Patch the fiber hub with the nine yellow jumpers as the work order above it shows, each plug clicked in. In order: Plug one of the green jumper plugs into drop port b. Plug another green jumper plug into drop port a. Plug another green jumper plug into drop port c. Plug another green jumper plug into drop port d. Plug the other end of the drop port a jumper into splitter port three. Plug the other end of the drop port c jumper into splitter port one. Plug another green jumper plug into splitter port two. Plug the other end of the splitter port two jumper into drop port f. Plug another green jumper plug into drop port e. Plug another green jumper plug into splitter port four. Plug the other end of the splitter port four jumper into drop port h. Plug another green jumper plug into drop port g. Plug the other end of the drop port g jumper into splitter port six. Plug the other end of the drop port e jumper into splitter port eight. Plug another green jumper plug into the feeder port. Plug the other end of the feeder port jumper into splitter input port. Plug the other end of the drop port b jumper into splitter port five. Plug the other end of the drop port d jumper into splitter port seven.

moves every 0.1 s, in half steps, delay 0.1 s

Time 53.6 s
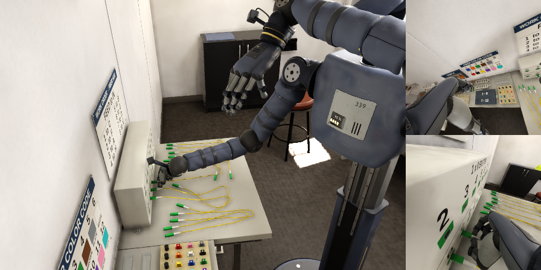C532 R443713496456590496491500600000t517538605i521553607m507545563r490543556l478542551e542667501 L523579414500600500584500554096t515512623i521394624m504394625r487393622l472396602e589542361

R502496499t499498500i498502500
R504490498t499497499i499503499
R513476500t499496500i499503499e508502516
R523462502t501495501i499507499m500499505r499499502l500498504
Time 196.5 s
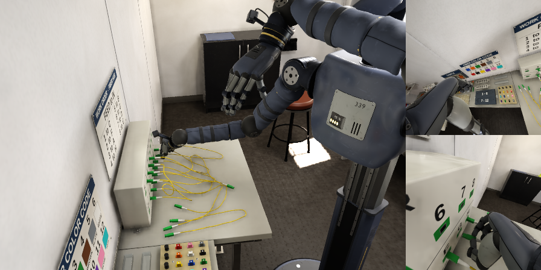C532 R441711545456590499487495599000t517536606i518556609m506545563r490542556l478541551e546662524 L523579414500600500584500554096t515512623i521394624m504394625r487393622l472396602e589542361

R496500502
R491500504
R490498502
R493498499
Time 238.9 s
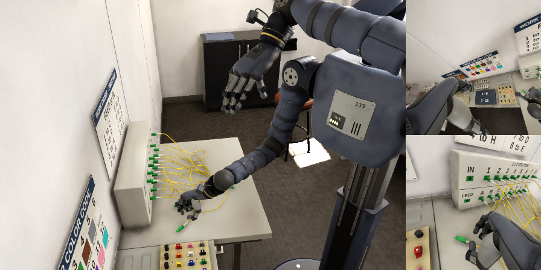C532 R475712446472590466423500564008t517531607i518563607m507544574r490540566l479539560e566675503 L523579414500600500584500554096t515512623i521394624m504394625r487393622l472396602e589542361

hold
hold
R492508493
R487518486
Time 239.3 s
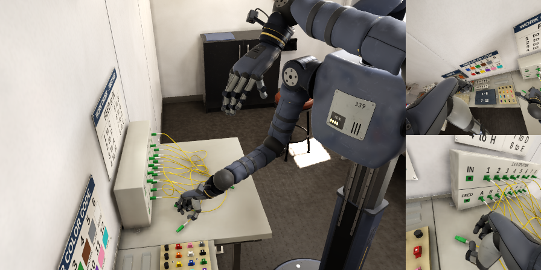C532 R475712446472590466423500564008t517531607i518563607m507544574r490540566l479539560e566675503 L523579414500600500584500554096t515512623i521394624m504394625r487393622l472396602e589542361

R486524484e475496494
R487526486e467492504
R487524491e476494500
R493524494
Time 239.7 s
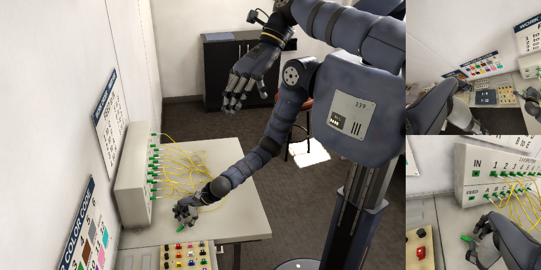C532 R472718443472590466423500564008t517531607i518563607m507544574r490540566l479539560e561674502 L523579414500600500584500554096t515512623i521394624m504394625r487393622l472396602e589542361

R497520497
R499516498
R501510497
hold
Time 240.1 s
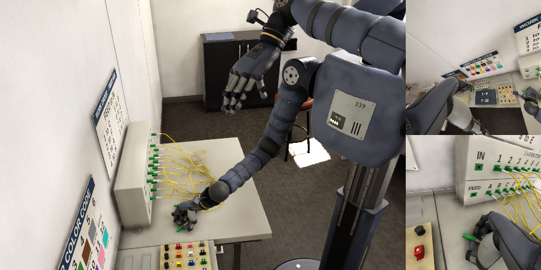C532 R471722442472590466423500564008t517531607i518563607m507544574r490540566l479539560e560674500 L523579414500600500584500554096t515512623i521394624m504394625r487393622l472396602e589542361

hold
Rt500504500i500496501
Rt500505500
Ri500495500
Ri501495500
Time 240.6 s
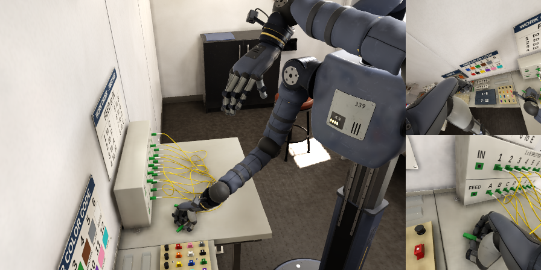C532 R471722442472590466423500564004t517533607i518561608m507544574r490540566l479539560e560674500 L523579414500600500584500554096t515512623i521394624m504394625r487393622l472396602e589542361

Ri501495500
Ri500497500
Rt501500498i500498498
Rt501503497i501496497m500500497r500500497l500500497
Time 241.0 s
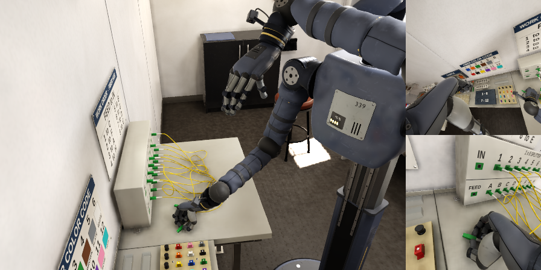C532 R471722442472590466423500564000t517535607i519557609m507544574r490540566l479539560e560674500 L523579414500600500584500554096t515512623i521394624m504394625r487393622l472396602e589542361

Rt501506496i501494496l501500497
Rm500500497r500500497
Rt500507497i501493497m500500497r500500497l501501498
Rm500500497l500500498
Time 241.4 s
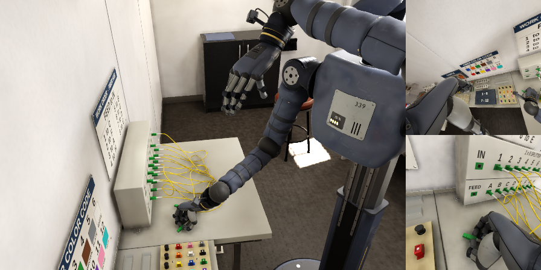C532 R471722442472590466423500564000t518535605i519556607m507544571r490540563l479539557e560674500 L523579414500600500584500554096t515512623i521394624m504394625r487393622l472396602e589542361

Rm500500497r500500497l500500498
Rt501508497m500500497r500500497l500500498
R500496500t502510496i502491495m500500497l500501498
R499480503502510499500t502515492i503486491m500500497r500501498l500501498
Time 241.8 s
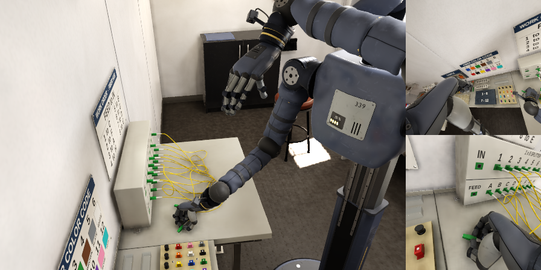C532 R471722442472590466423500564000t517535606i519556608m507544568r490540560l479540554e560674500 L523579414500600500584500554096t515512623i521394624m504394625r487393622l472396602e589542361

R498462505502520499500t503518489i504483488m500500497l500501498e487498491
R495452504501524502500t503519489i504482487m500501498r500501499e477494493
R493452503501524502500m500501498r499501499e477496484
R494458507502528499500r499501499l500501499e477494480
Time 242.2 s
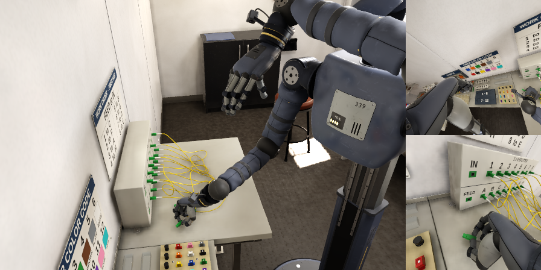C532 R470715443467590470432499573000t517536606i519556608m507544564r490541558l478541552e558673499 L523579414500600500584500554096t515512623i521394624m504394625r487393622l472396602e589542361

R492464510502532499500e472492478
R487476515503532501500e473492475
R486486517503534501500r500501499e472490478
R483492521503536501500e468488479
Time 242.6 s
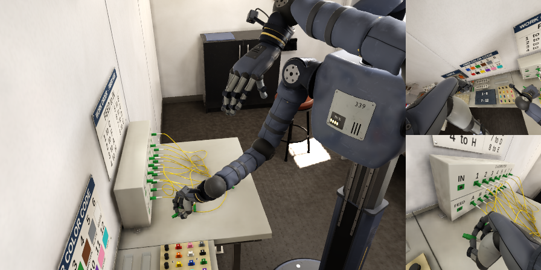C532 R468708446461590480450498587000t517536606i519556608m507545563r490542557l478542551e553672494 L523579414500600500584500554096t515512623i521394624m504394625r487393622l472396602e589542361

R482494524503536501500e472488473
R482494524502536499500
R479496525502538499500
R469504523503536501500
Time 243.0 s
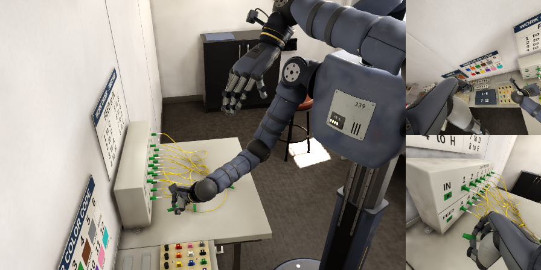C532 R464706451457590492476497597000t517536606i519556608m507545563r490542556l478542551e547669488 L523579414500600500584500554096t515512623i521394624m504394625r487393622l472396602e589542361

R459510517503530501500
R457516507500520500500
R458520500500508500500
R462518500
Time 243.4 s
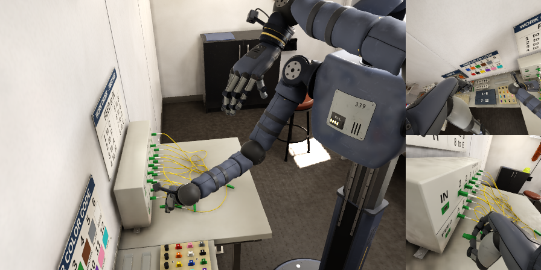C532 R456708455456590503498496600000t517536606i519556608m507545563r490542556l478542551e539664479 L523579414500600500584500554096t515512623i521394624m504394625r487393622l472396602e589542361

R471514498500500500500
R484508499
hold
hold
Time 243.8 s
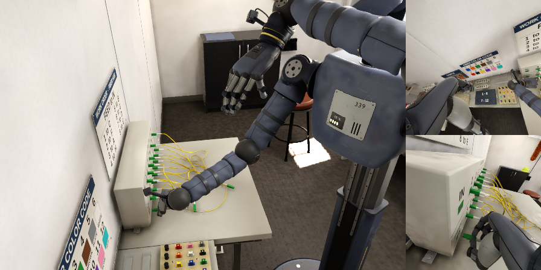C532 R449711455456590504499495600000t517536606i519556608m507545563r490542556l478542551e535660475 L523579414500600500584500554096t515512623i521394624m504394625r487393622l472396602e589542361

hold
R493500499
R488500497
R488500497
R490500498
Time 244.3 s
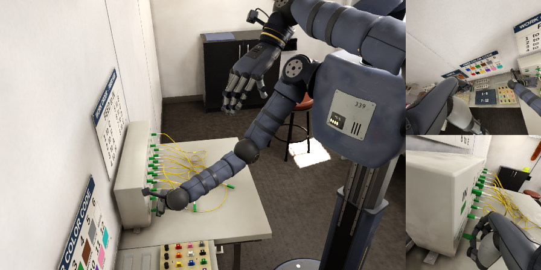C532 R448711455456590504499495600000t517536606i519556608m507545563r490542556l478542551e533659474 L523579415500600500584500554096t515512623i521394624m504394625r487393622l472396602e589542361

R493500499
R496500500
R493498499
R488498499
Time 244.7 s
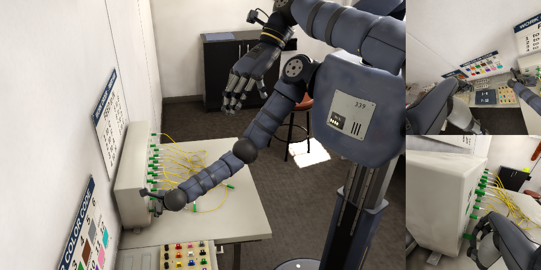C532 R446712455456590504499495600000t517536606i518556608m507545563r490542556l478542551e532658473 L523579414500600500584500554096t515512623i521394624m504394625r487393622l472396602e589542361

hold
hold
Ri504481486
hold
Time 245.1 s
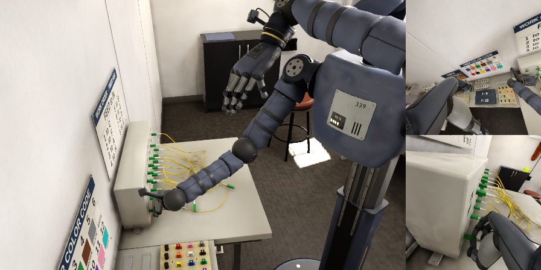C532 R445711455456590504499495600000t517536606i518556608m507545563r490542556l478542551e531657472 L523579415500600500584500554096t515512623i521394624m504394625r487393622l472396602e589542361

Rt503517491i504482487
R490498498t502515492i503483488
R488496499t502514493i503484489
R488498499t503513493i503485490
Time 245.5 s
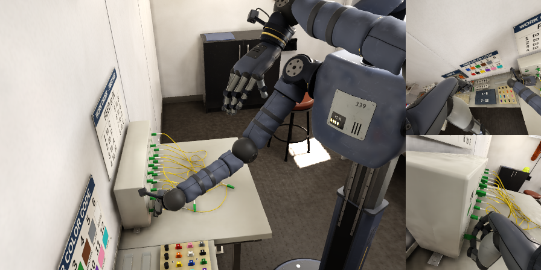C532 R445711455456590504499495600000t516536606i519556608m507545563r490542556l478542551e531657472 L523579415500600500584500554096t515512623i521394624m504394625r487393622l472396602e589542361

Rt503510496i502489493
R499502498t502503499i501496498
R506502499t500499500i500501500
R507502501t500498500i500502500
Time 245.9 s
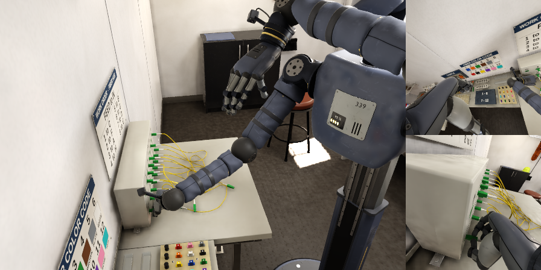C532 R444711455456590504499495600000t516536606i519556608m507545563r490542556l478542551e531657472 L523579414500600500584500554096t515512623i521394624m504394625r487393622l472396602e589542361

R505502502t500496500i500504500
R509504500497496499500
R513506500496490500500
R517508503494488501500t501500500i499502500m500499505r500500503l501498502
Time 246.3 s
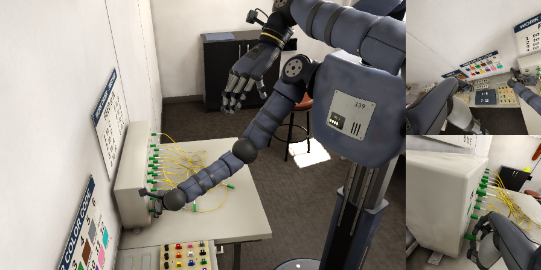C532 R446712455457590503498496600005t516533606i519559608m507545563r490542556l478542551e533659474 L523579414500600500584500554096t515512623i521394624m504394625r487393622l472396602e589542361

R517508503494490501500m500499506r500499504l500499503
R510504502i499501499m500500506r500498507l501498505
Rm499500506r500500504l500499503
R502500499m499500505r500500504l501498503
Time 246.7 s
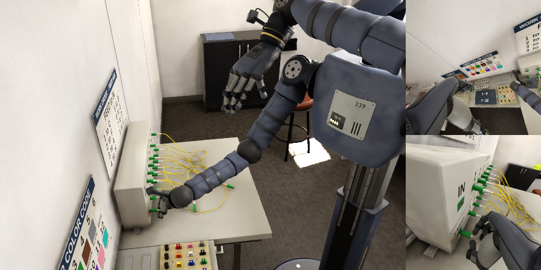C532 R449713455456590496491500600005t517533606i518561608m507544568r490541560l478540554e537663478 L523579415500600500584500554096t515512623i521394624m504394625r487393622l472396602e589542361

Rt501504500i501496500m500499505r500499504l500499504
Rt501505500i501495500
hold
Rt500502500i500495500
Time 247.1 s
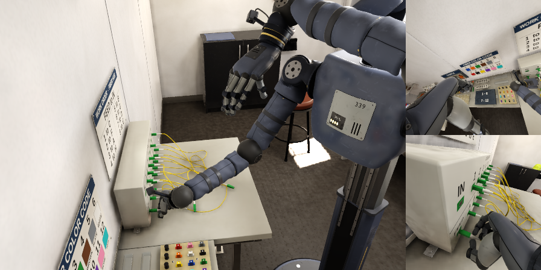C532 R449713455456590496491500600001t518535606i519559608m506543574r490540566l478539559e537663479 L523579414500600500584500554096t515512623i521394624m504394625r487393622l472396602e589542361

Ri500495500
Rt500496500i500498500
Rt500501498i501497498m500500499r500501499l501500499
Rt501507495i502494495m500500497r500500497l501500497
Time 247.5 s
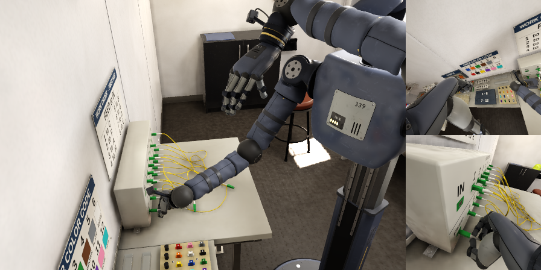C532 R449713455456590496491500600000t518536607i519555609m507543575r490540566l478539560e537663479 L523579414500600500584500554096t515512623i521394624m504394625r487393622l472396602e589542361

Rt501511494i502491493
R496498500t501509495m500500497r500500497
R493498499t501509496i501490495m500500497r500500497l501501497
R490498498m500500497r500500497
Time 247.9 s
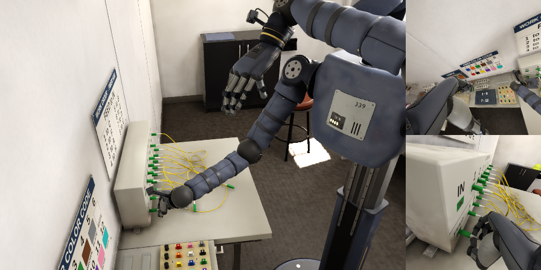C532 R449713455456590496491500600000t518538604i520553606m507543572r490540563l479539557e537663478 L523579414500600500584500554096t515512623i521394624m504394625r487393622l472396602e589542361

R486496498m500500497r500500497
R480496496m500500497r500500497l500500498
R478498495
R476498496t502509496m500500497r500501497l500500498
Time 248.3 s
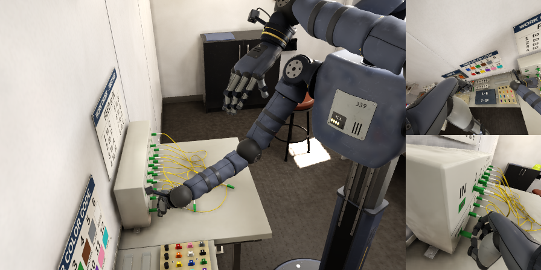C532 R448713455456590497492500600000t516538604i520553607m507543568r490540560l479540554e536662478 L524579415500600500584500554096t515512623i521394624m504394625r487393622l472396602e589542361

R475498494
R480498494
R482496495m500501498r499501499l500501499
hold
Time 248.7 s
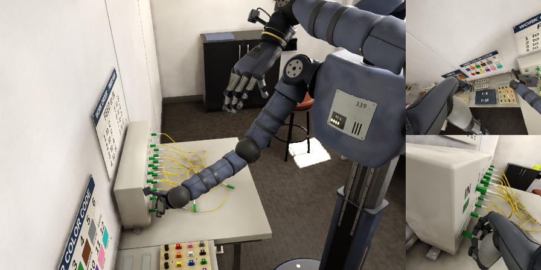C532 R447713455457590497492500600000t515538604i520553607m507543565r490541557l479540552e535661477 L524579415500600500584500554096t515512623i521394624m504394625r487393622l472396602e589542361

hold
R493498499m500501499r500502499l500501499
R501498502t503507497i501492496r500501499
R503500501t500502499i500497499r500500499l501500500
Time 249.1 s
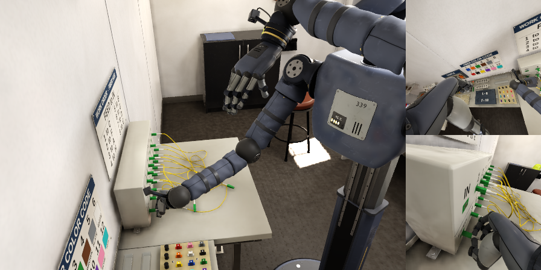C532 R447713455456590496491500600000t516538604i520553607m507545563r490542556l478541551e535661477 L524579415500600500584500554096t515512623i521394624m504394625r487393622l472396602e589542361

Rt499499500i500501500m500499501r500499501l500499501
R502496499t499498500i500502500r500499501
R506490499t500497501i500503499
R512478501t500496501i500503499
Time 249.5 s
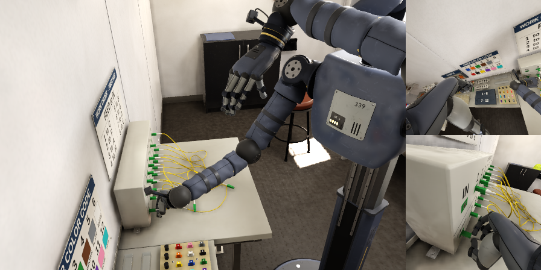C532 R448713455456590496491500600000t516537605i520555608m507544564r490541557l478541551e536662478 L523579414500600500584500554096t515512623i521394624m504394625r487393622l472396602e589542361

R521466501t501495501i499507500m500499504r500498503l501499502e510510522
R535464504i498506501m500500506r500499506l501499505
R547468507500498500500m500499507
R562470511500492500500t501499500m500500506r500500503
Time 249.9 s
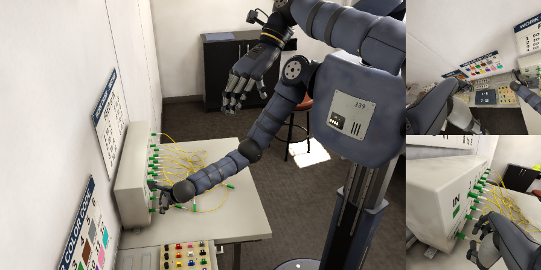C532 R452707455456590496491500600005t516532606i519562607m507543567r490540560l478539554e539665482 L523579414500600500584500554096t515512623i521394624m504394625r487393622l472396602e589542361

R572472513500484500500m500500504r500500502l500500502
R566478518500464500500m500501503r500500502
R552484522500442500500r500500502l500500502e547514611
R541490523500436500500r500500502e537498622
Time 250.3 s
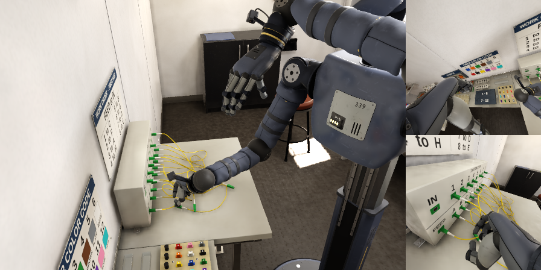C532 R467701458457590489476500597007t517531606i518563608m507543573r490540564l478539557e550671494 L523579414500600500584500554096t515512623i521394624m504394625r487393622l472396602e589542361

R532496522500438500500r500500502l501500502
R526500519500442500500
R525502515500448500500
R520502510500458500500
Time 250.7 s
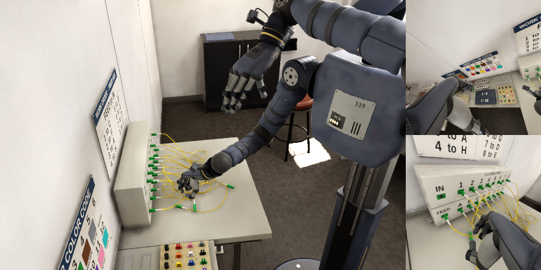C532 R475700462467590471434500575007t517531606i518563608m507544574r490540566l479539559e557669520 L523579415500600500584500554096t515512623i521394624m504394625r487393622l472396602e589542361

R517500508500468500500
R509500505500482500500e498482534
Re495492513
hold
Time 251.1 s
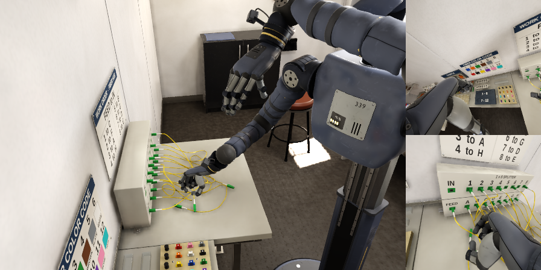C532 R479700463475590464418500557007t517531606i518563608m507544574r490540566l479539560e559663532 L523579414500600500584500554096t515512623i521394624m504394625r487393622l472396602e589542361

hold
R503504507500490500500
R505508515500476500500
R506510517499472498500
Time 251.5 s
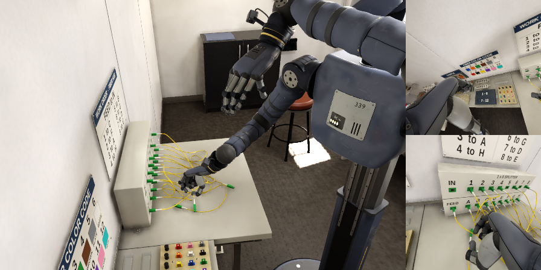C532 R479700464476590463416500554007t517531606i518563608m507544574r490540566l479539560e559662534 L523579414500600500584500554096t515512623i521394624m504394625r487393622l472396602e589542361

R506510517497472499500
R506510517498470501500
R507510515500470500500
R507510515500472500500e484452543
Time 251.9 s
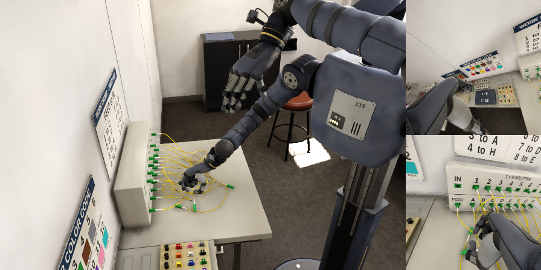C532 R481703467485590458406500534007t517531606i518563608m507544574r490540566l479539560e558654545 L523579415500600500584500554096t515512623i521394624m504394625r487393622l472396602e589542361

R507510515500472500500
R508510516500470500500
R506510517500470500500
R505510515500472500500
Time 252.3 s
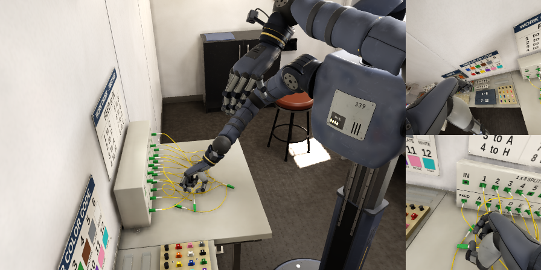C532 R482705471495590456401500512007t517531606i518563608m507544574r490540566l479539560e554643554 L523579414500600500584500554096t515512623i521394624m504394625r487393622l472396602e589542361

R505508511500476500500
R503506507500486500500
hold
hold
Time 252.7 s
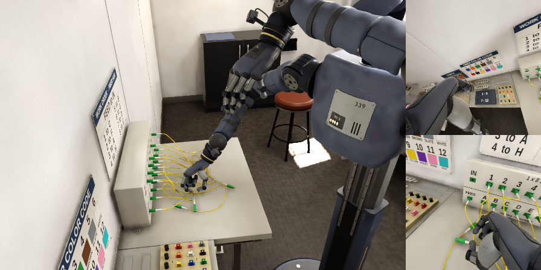C532 R484707473502590456400500495007t517531606i518563608m507544574r490540566l479539560e550635558 L523579415500600500584500554096t515512623i521394624m504394625r487393622l472396602e589542361

hold
R499514487509504500500
R496528478518508501500
R496532473522510501500
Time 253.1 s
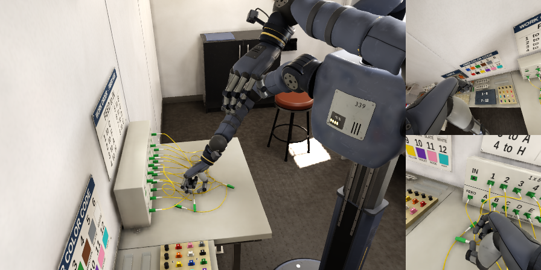C532 R483709472502592460400500497007t517531606i518563608m507544574r490540566l479539560e550637556 L523579415500600500584500554096t515512623i521394624m504394625r487393622l472396602e589542361

R496532473522510501500
R497532479515506500500
R500532487509504500500
R501530493
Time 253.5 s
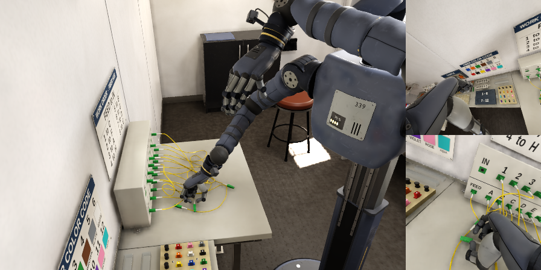C532 R482717467500596473400500502007t517531606i518563608m507544574r490540566l479539560e550649547 L523579414500600500584500554096t515512623i521394624m504394625r487393622l472396602e589542361

R501524497e499510489
R500512500
hold
hold
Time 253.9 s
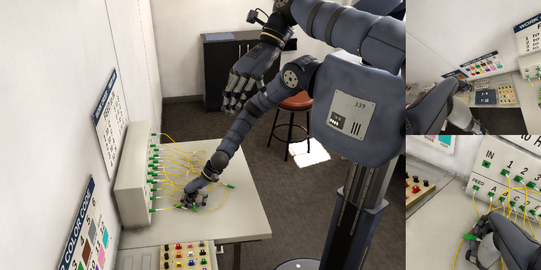C532 R482721467499597474400500503007t517531606i518563608m507544574r490540566l479539560e550652544 L523579415500600500584500554096t515512623i521394624m504394625r487393622l472396602e589542361

hold
R500500500
Rt500504501i500496500
Ri500495500
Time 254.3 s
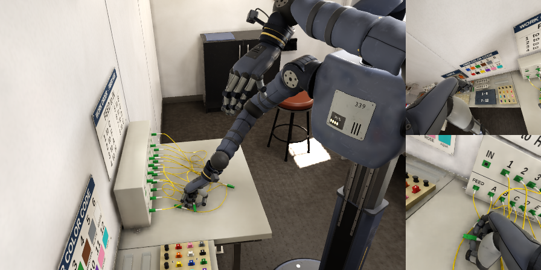C532 R482721467499597474400500503007t517531606i518563608m507544574r490540566l479539560e551652544 L523579414500600500584500554096t515512623i521394624m504394625r487393622l472396602e589542361

Ri500495500
Rt500502500i500495500
Rt500502500i500495500
Ri500495500
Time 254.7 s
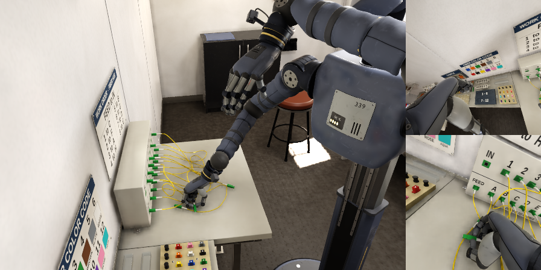C532 R482721467499597474400500503000t517535607i518557608m507544574r490540566l479539560e551652544 L523579414500600500584500554096t515512623i521394624m504394625r487393622l472396602e589542361

Rt501500499i501497499
Rt501504497i501494497m500500498r500500498l500500498
Rt501506496i501494496m500500497r500500497
Ri501493496l500500497
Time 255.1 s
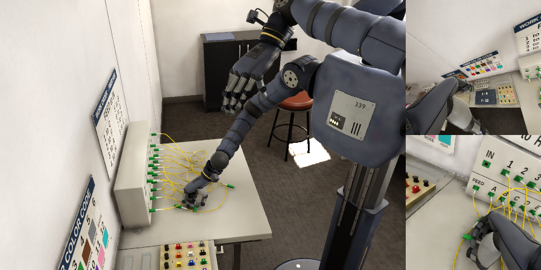C532 R482721467499597474400500503000t518535607i519555608m507544573r490540565l479539559e551652544 L523579414500600500584500554096t515512623i521394624m504394625r487393622l472396602e589542361

Rt501508497m500500497r500500497
Rt501508496i502492495m500500497r500500497l501501497
Rt501509496m500500497r500500497
R501500502
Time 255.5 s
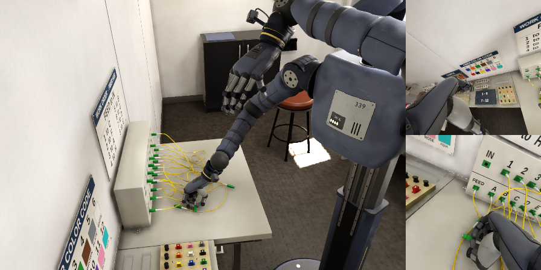C532 R482721467499597474400500503000t518535607i519555608m507544569r490540562l479540556e551652544 L523579414500600500584500554096t515512623i521394624m504394625r487393622l472396602e589542361

R500500504496500500500m500500497r500500497l500500498
R501500506491500500500
R502500508491500500500
R502500508491498500500t500509495i500491495m500500497r500501498l500501498
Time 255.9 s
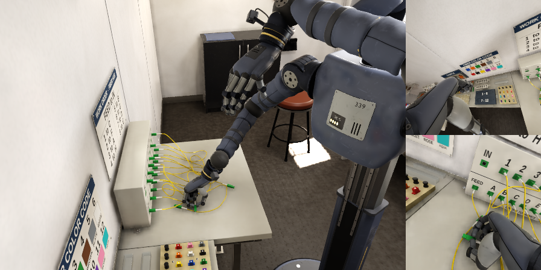C532 R483721468499595470400500503000t518535607i520555608m507544566r490540559l479540553e551651545 L523579414500600500584500554096t515512623i521394624m504394625r487393622l472396602e589542361

R502500508489498501500
R502500508489500501500
R502502508489500501500i502491495m500501498r500501499l500501499
R500502509489498501500
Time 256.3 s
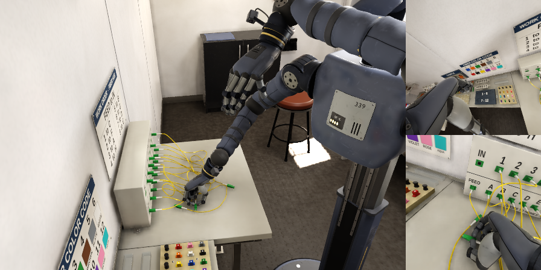C532 R483721469499593463400500502000t517535607i519555609m507544564r490541557l478541552e553649548 L523579414500600500584500554096t515512623i521394624m504394625r487393622l472396602e589542361

R502504510491498500500
R502504508491500500500r499501500
R500504504t501507496i501495496m500499503r500500501l500499501
Rt500502498i499501498m500498507r500499506l501498505
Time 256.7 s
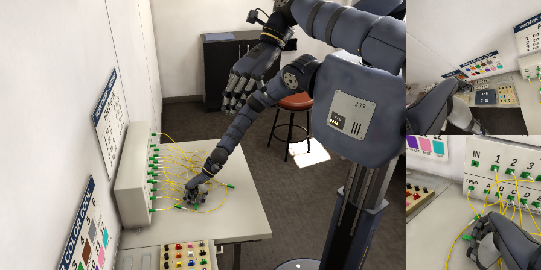C532 R483721471500590456400500501000t518535607i519555609m507545562r490542557l478542551e554648550 L523579414500600500584500554096t515512623i521394624m504394625r487393622l472396602e589542361

Rt500498500i499506499m499500508r500499505
Ri499506499m499501507l501498507
R500500500i499505500m500500505r500500502l500499504
Ri500502500m500499504r500500502l500500503
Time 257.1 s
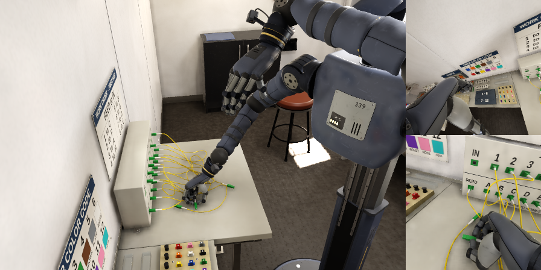C532 R483722471500590456400500501004t518534606i518560607m506544571r490541562l479539557e554648550 L523579414500600500584500554096t515512623i521394624m504394625r487393622l472396602e589542361

R502500499m500500502r500500502
R502502499m500500501r500500502l500500501
R502504499r500500502
R500504500i500499500r500500502
